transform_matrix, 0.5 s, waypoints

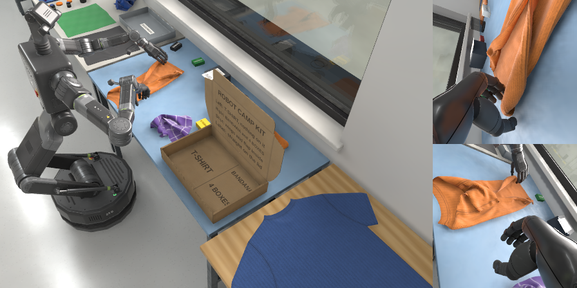R 350 -195 103, -1 0 -100, 72 69 0, 40, tips 15 19 124, 21 74 125, 4 74 125, -12 75 122, -28 77 109. L 670 167 19, 52 4 -85, -16 99 -6, 44, tips 15 -18 124, 21 -77 125, 4 -77 125, -13 -76 122, -28 -78 110. Base. Camera -168 -1655 1385, 39 56 -74, 82 -57 1
right matrix: -0.692 0.721 -0.006 0.350 0.721 0.692 -0.001 -0.195 0.003 -0.005 -1.000 0.103; gripper: 0.040; thumb: 0.015 0.019 0.124; index: 0.021 0.074 0.125; middle: 0.004 0.074 0.125; ring: -0.012 0.075 0.122; little: -0.028 0.077 0.109
left matrix: -0.837 -0.161 0.524 0.670 -0.167 0.985 0.036 0.167 -0.522 -0.057 -0.851 0.019; gripper: 0.044; thumb: 0.015 -0.018 0.124; index: 0.021 -0.077 0.125; middle: 0.004 -0.077 0.125; ring: -0.013 -0.076 0.122; little: -0.028 -0.078 0.110
base: 0.000 0.000 0.000

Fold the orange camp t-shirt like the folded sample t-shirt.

right matrix: -0.692 0.721 -0.006 0.350 0.721 0.692 -0.001 -0.195 0.003 -0.005 -1.000 0.104; middle: 0.004 0.075 0.125; ring: -0.012 0.076 0.122; little: -0.028 0.078 0.109
left matrix: -0.836 -0.169 0.522 0.669 -0.178 0.983 0.035 0.168 -0.519 -0.063 -0.852 0.019; gripper: 0.030; thumb: 0.016 -0.030 0.122; index: 0.021 -0.070 0.124; middle: 0.004 -0.072 0.124; ring: -0.013 -0.069 0.122; little: -0.028 -0.071 0.109
